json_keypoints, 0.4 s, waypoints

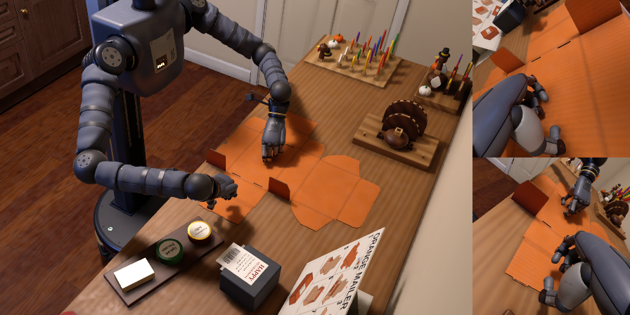R 515 -281 40, 0 13 -99, 1 99 13, 13, tips 17 27 106, 17 67 108, 6 44 74, -10 40 66, -22 39 60. L 525 16 -1, 2 -1 -100, -33 94 -2, 27, tips 16 -18 106, 16 -76 108, 6 -44 75, -10 -40 66, -21 -39 60. Base. Camera 999 -1115 1118, -34 65 -68, 86 51 6
{"right": {"points": [515.1, -296.6, 158.9, 515.3, -297.0, 37.8, 515.5, -264.5, 42.1], "thumb": [17.4, 27.4, 106.5], "index": [17.5, 66.7, 108.1], "middle": [6.2, 43.6, 73.9], "ring": [-10.1, 40.1, 66.2], "little": [-21.6, 39.3, 59.6]}, "left": {"points": [523.0, 17.2, 118.9, 517.3, 37.9, -1.5, 532.7, -6.4, -0.7], "thumb": [16.2, -18.0, 106.4], "index": [16.1, -76.1, 107.6], "middle": [6.1, -43.8, 74.8], "ring": [-10.0, -40.3, 65.6], "little": [-21.5, -39.3, 59.6]}, "base": [0.0, 0.0, 0.000]}

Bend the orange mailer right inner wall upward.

{"right": {"points": [520.1, -303.9, 116.6, 519.6, -309.8, -4.4, 519.9, -276.8, -1.5], "thumb": [17.4, 27.6, 106.5], "index": [16.8, 66.6, 107.7], "middle": [6.2, 43.6, 74.0], "ring": [-10.1, 40.1, 66.5], "little": [-21.3, 39.4, 59.7]}, "left": {"points": [523.8, 17.0, 103.7, 515.4, 42.0, -16.2, 532.7, -6.9, -16.4], "thumb": [19.1, -16.3, 107.6], "index": [14.1, -80.9, 110.6], "middle": [6.1, -43.8, 74.9], "ring": [-10.1, -40.5, 66.1], "little": [-21.0, -39.6, 59.4]}}
